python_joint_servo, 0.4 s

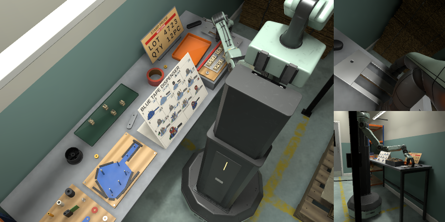R joints -47 34 63 -28 -72 50, 610 457 873, -1 0 -100, 100 -1 -1, 87, tips 20 5 149, 31 111 150, 8 110 150, -14 50 71. Torso joints 707. Base. Camera -706 -65 2296, 40 30 -87, 57 -82 -2
arm.servo_j([-0.821, 0.585, 1.097, -0.481, -1.255, 0.877])
arm.gripper.move(0.087)
arm.move_thumb(0.020, 0.005, 0.149)
arm.move_index(0.031, 0.111, 0.150)
arm.move_middle(0.008, 0.110, 0.150)
arm.move_ring(-0.014, 0.050, 0.071)
torso.move(0.707)
base.move(0.000, 0.000, 0.000)

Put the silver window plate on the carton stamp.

arm.servo_j([-0.820, 0.578, 1.308, -0.445, -1.419, 0.753])
arm.gripper.move(0.072)
arm.move_thumb(0.020, 0.023, 0.149)
arm.move_index(0.030, 0.106, 0.151)
arm.move_middle(0.008, 0.099, 0.149)
arm.move_ring(-0.014, 0.051, 0.067)
